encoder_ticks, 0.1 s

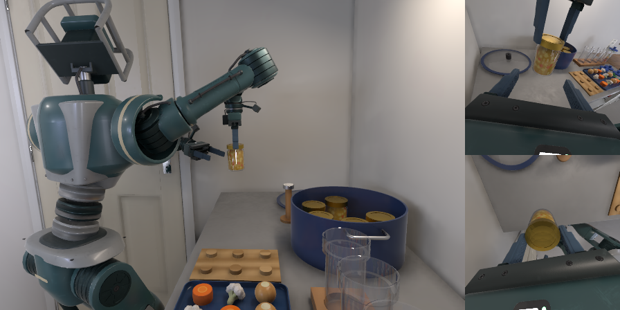R joints 133 46 -125 102 -62 83 106, 446 -236 261, 0 0 -100, -86 -50 0, 64. L joints 66 23 -74 93 -59 33 -54, 454 -133 211, -4 -97 -24, -100 3 1, 90. Torso joints 413. Base. Camera -439 -748 392, 85 51 -17, 51 -86 -4
3559,2567,630,3211,1340,2996,3251,64,2799,2311,1203,3103,1377,2428,1435,90,413,0,0,2048

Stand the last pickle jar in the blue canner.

3563,2661,635,3218,1297,3045,3233,56,2793,2349,1222,3127,1393,2449,1426,90,414,0,0,2048
